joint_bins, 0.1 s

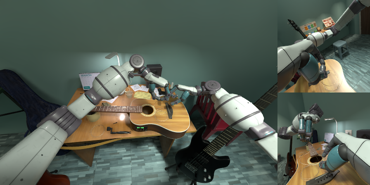R joints 53 51 -21 91 124 -68 -31, 674 -264 168, -26 71 -65, 68 62 40, 7, tips 22 39 154, 24 78 155, 8 54 93. L joints 89 13 -57 84 106 -84 -43, 627 -179 228, -33 -16 -93, 32 91 -27, 0, tips 24 -47 134, 28 -65 136, 9 -55 85. Torso joints 426. Base. Head -6 40. Camera 224 -9 638, 76 -8 -64, -10 -99 0

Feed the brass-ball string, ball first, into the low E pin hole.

137 122 123 118 134 115 129 16 128 128 128 128 128 128 128 128 128 128 128 128 128 128 128 128 0 128 128 128 128 128 128 128 128 128 128 128 128 128 128 128
